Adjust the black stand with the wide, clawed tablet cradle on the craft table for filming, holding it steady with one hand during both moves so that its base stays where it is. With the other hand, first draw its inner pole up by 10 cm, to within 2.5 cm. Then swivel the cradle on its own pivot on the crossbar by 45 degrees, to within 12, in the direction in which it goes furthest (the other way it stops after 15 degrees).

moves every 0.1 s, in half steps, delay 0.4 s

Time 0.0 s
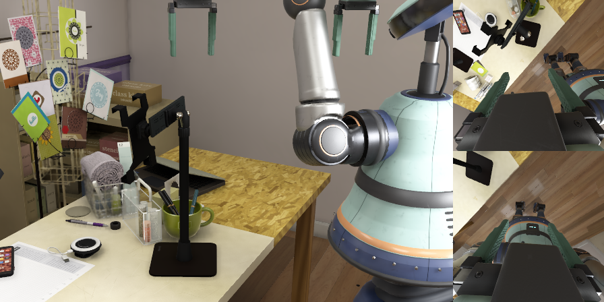C518 R577552585501600500595500530080e643517575 L480551574499600500596501529080e538516541

hold
R500504500 L500504500
R500514500e500514500 L500514500e500514500
R500526500e498528499 L500526500e498528499
R500538500e500540500 L500538500e500540500
R500548500e501542502 L500548500e504542501
R500552500e503542503 L500550500e504542501
R500548500e503540503 L500548500e502540501
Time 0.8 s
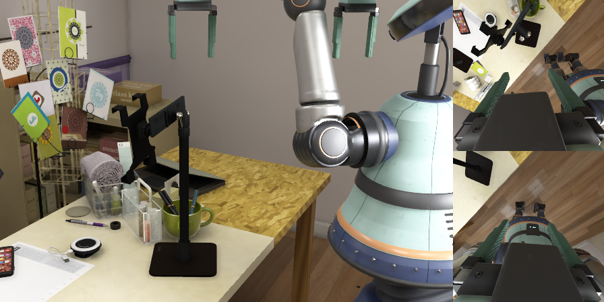C518 R577555585501600500595500530080e643518575 L480553574499600500596501529080e539517541

R500540500e500540500 L500540500e500540500
R500538500e498542499 L500538500e500542500
R500538500e498542499 L500540500e498542499
R500542500e500542500 L500544500e500542500
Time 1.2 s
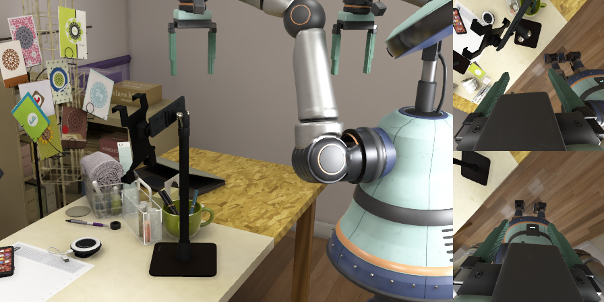C518 R577565585501600500595499530080e644527576 L480563574499600500596501529080e539526541

R500542500e500540500 L500542500e500542500
R500544500e502542501 L500542500e500542500
R500540500e500540500 L500538500e500540500
R500538500e500540500 L500538500e498540499
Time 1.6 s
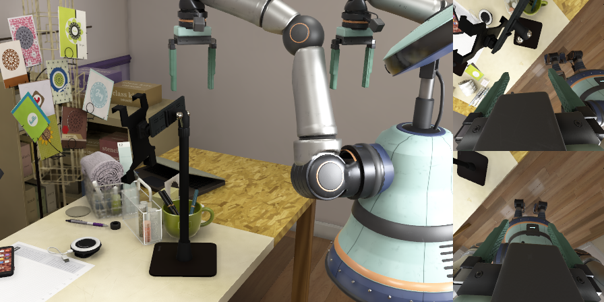C518 R577574585501600500595499530080e644536576 L480572574499600500596501529080e539535541

R500540500e500540500 L500540500e500540500
R500536500e499540498 L500536500e498540499
R502526501e495540495 L500526500e494542498
R500512500e495524496 L500512500e494524498
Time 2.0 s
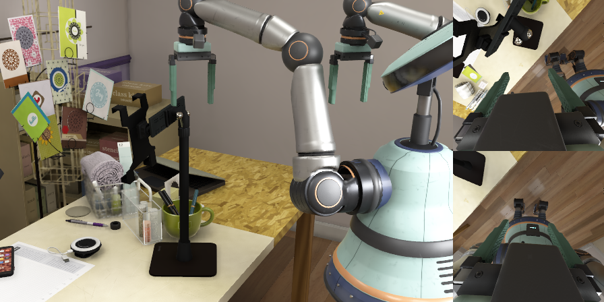C518 R577583585501600500595500530080e644545576 L480582574499600500596501529080e539544541

hold
hold
hold
hold
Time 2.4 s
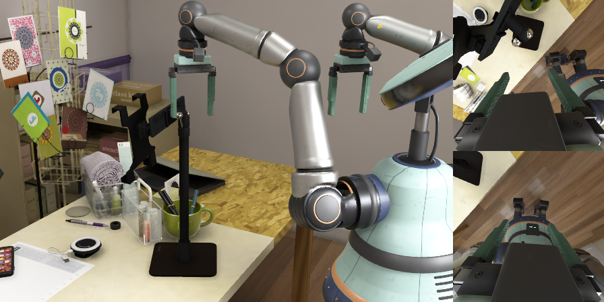C518 R577590585501600500595500530080e644554575 L480588574499600500596501529080e539553541

hold
Re500508516
Re498514531
Re497516534
R501500502500500500460e495516534 L500502500500500500486
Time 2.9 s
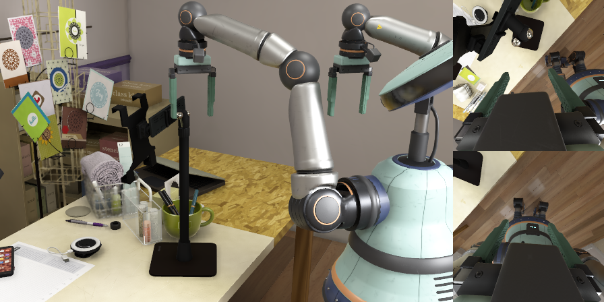C518 R577590585501600500595499530080e643555575 L480588574499600500596501529080e538554541

R491510502501498502460e496516528 L498502491503498503500
R477528502502496509460 L498504479507496506500e528496497
R460546501503494513460 L497506464510492509500e546496500
R445562505503490518460 L497506451515488513500e557496497
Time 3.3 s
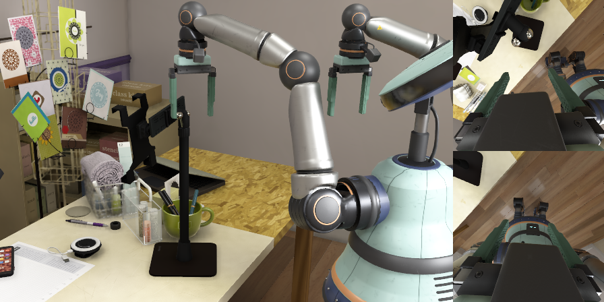C518 R577590585501600500595500530080e643557580 L480588574499600500596501529080e538554541

R434574507504488522460 L495506443519488515500e561498496
R430578506506488524460e496528538 L494508438518486517500e561502498
R429578507505488526500e493530540 L494508438518486517500e553504502
R429578507505488526500e491528533 L492508438518486517500e544508506
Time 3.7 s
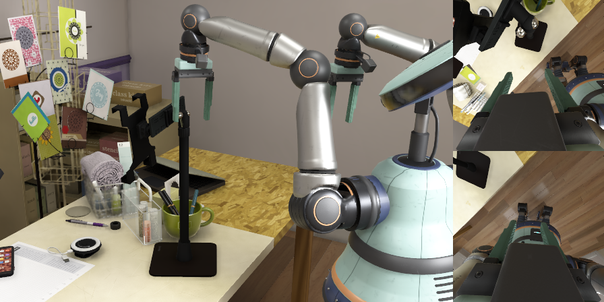C518 R571597585493600501594506533045e643560585 L479589568494600506594504534066e544553540

R428580505505488526500e486528527 L493508436518486517500e537508508
R430578506506488524500e481528524 L494508438518486517500e531508509
R429578507506486524500e477530523 L494508440518486517500e525508509
R429578507506488524500e474532520 L495508445518486517500e519506505
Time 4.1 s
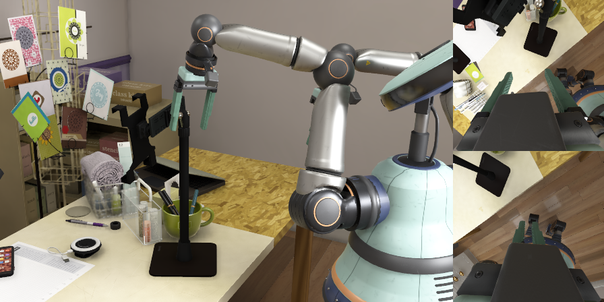C518 R556614587475597504588521543009e641565593 L478591555481596519589509544066e556553539

R434574507504488524500e472532517 L495510457517486515500e497518541
R441566504504490522500e473530513 L498504477513488514500e477530575
R448558507505492520500e475528510 L498500493509492511500e482526559
R468536502503494511500e482518505 L499498498505496505500e478520542
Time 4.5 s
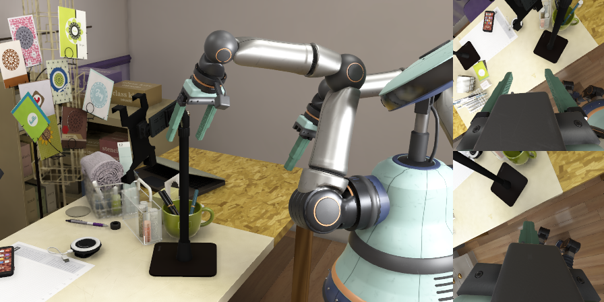C518 R540632588458591505579534552000e637571598 L476593541466589530583513555066e563555540

L499498496502498501500e465522542
Le456526548
L499500502500500500500e449530548
Le446532545
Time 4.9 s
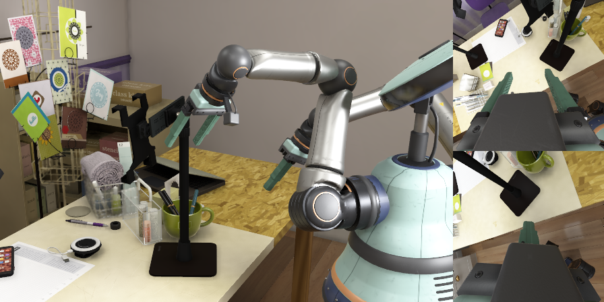C518 R528645589445583504569543558000e631578601 L475594537455582536577515562066e562559551

Le443534540
L500500500500500500500e441536533
R496504501499500502500 L499500502499500502500e442538530
R472530503501496511500 L501502511508494508500e482526522
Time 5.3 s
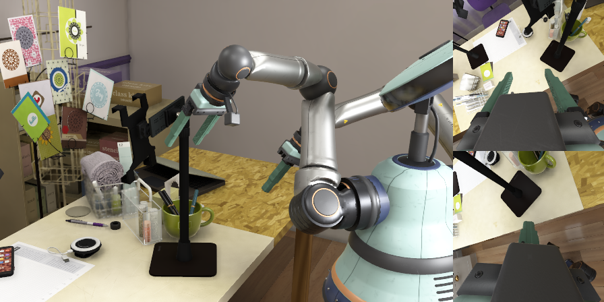C518 R528645589444583504568543559000e630579601 L475593536455582536577515563066e553565561

R445560505505490518500 L504502524519488515500
R432576506506488522500 L506502545524486517500
R429578507505488526500 L507502566522486517500
R432574506505488526500e455566506 L506502574520486516500
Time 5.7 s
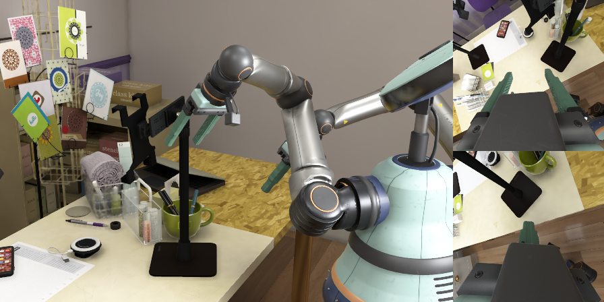C518 R527646589443582504567544559000e630579601 L475594537454581536576515563066e540573568

R432574504506486524500e461602522 L510500577520488516500e548574542
R431578504506486524500e470632527 L509498579520488516500e527594545
R431578508506488524500e472634513 L508498577520488516500e502612544
R434574505506490524500e471622494 L508500577520488516500e493626540
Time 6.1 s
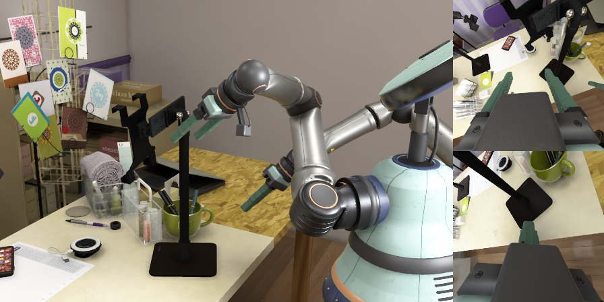C518 R513663590430571501553552567000e620588602 L476594548440568543567513573066e548580575

R441566504506490522500e470602479 L510500577520488516500e493626525
R457550505504492516500e477576477 L509500567517490513500e499608512
R472532505503496511500e492558483 L507500552514494510500e503578505
R478524504502498509500e497560487 L507498543514494510500e504566499
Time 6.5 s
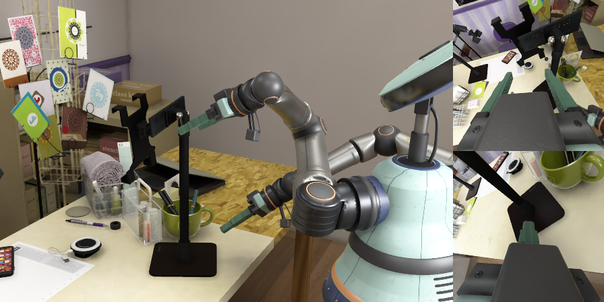C518 R498679591418557496537558573000e613613606 L479594565429553545558508581066e554600585

R487516503501498504500e500544492 L506500539512494510500e500560494
L506500537511496507500e493554494
L502500521e488534497
hold
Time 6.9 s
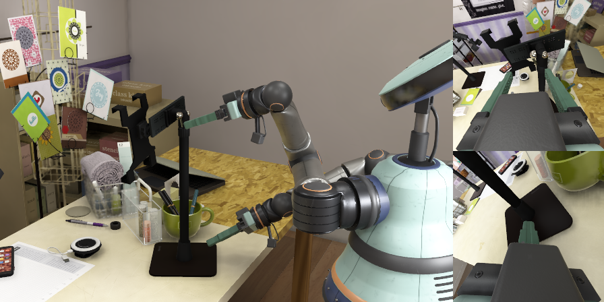C518 R490689591413548493526559576000e608630602 L481594578421541545551503586066e554623588

L500500500500500500500
hold
hold
R500506500
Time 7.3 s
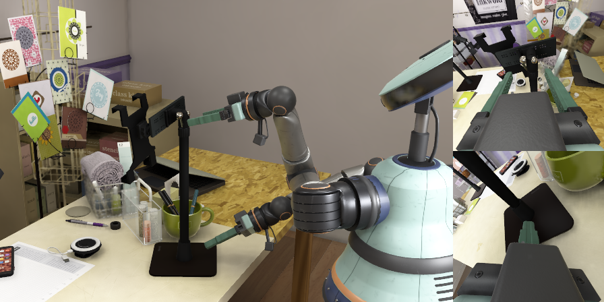C518 R488690591412547492525559577000e608635601 L482594584418535545548500588066e553634587

R500512500
R500514500
R500514500
R500514500
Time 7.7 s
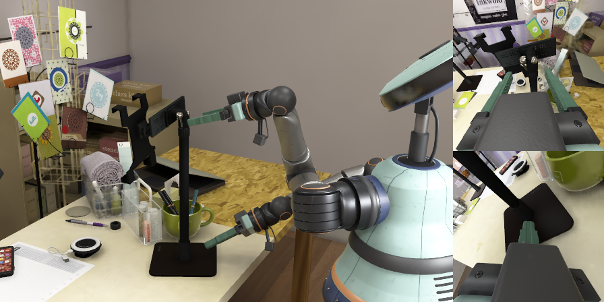C518 R488690591412547492525559577000e608635601 L482594584418534545548500588066e553635587

R500514500
R500514500
R500514500
R502514501
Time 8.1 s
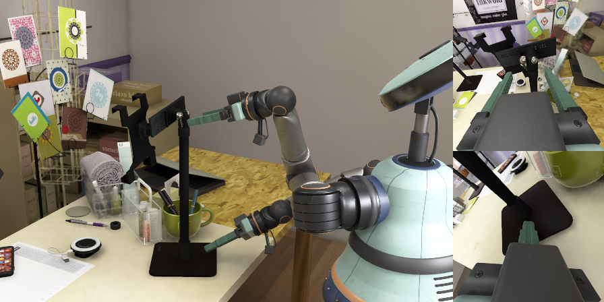C518 R488693591412547492525559577000e607636600 L482594584418535545548500588066e553634587

R504518501
R504520501
R504524501
hold
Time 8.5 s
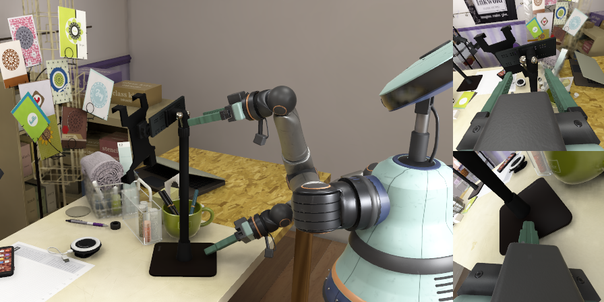C518 R488695591412546492524559577000e607638599 L482594584418534545548500588066e553634587

hold
hold
R504526501e507530496 L485506508500498500500e480514499
L472512517e462528496
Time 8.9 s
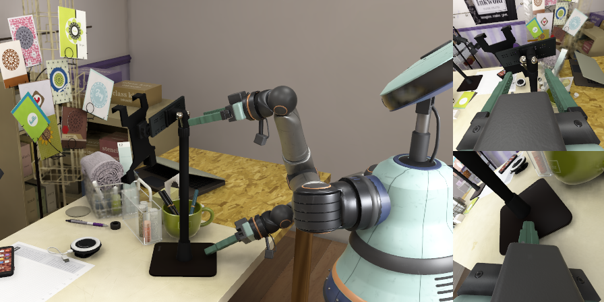C518 R489695591411545492523560577000e607640599 L482594584418534545548500588066e553635587

L460520524500498500500e469530493
L458522526500498500500e483530493
L460518526
L463516523500498500500
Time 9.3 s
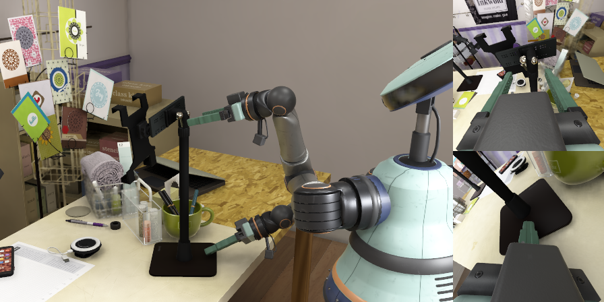C518 R488695591411544492523560576000e608642599 L481595585417534544547500588066e551636587

L472514517
L480510513498498499500
L487508509
hold
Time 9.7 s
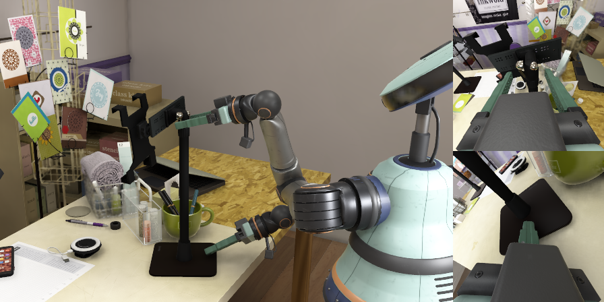C518 R488695591411544492523560576000e609643599 L472598590417534543546500589066e546642586

hold
L496502501500500500460
L496502501500500500460
L496502501500500500460
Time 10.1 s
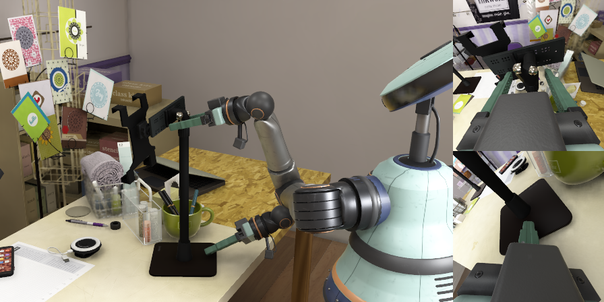C518 R488695591411544492523560577000e609643599 L469600592416534542545500589066e545644585

L498502501500500500460
L498502501500500500460
L498502501500500500490
L498502501498500499490
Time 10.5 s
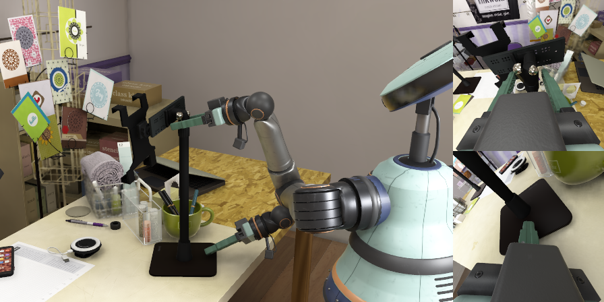C518 R488695591411544492523560577000e609643599 L469600592416534542545500589048e545644585

L498502501498500501490
hold
hold
hold
hold
